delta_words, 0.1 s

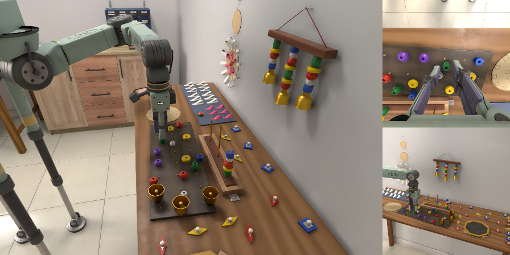R -90 410 609, 0 100 0, -21 0 98, 27. Base. Camera 468, 1 54 84, 100 -1 0

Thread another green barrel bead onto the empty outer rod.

R down 8 B500500500
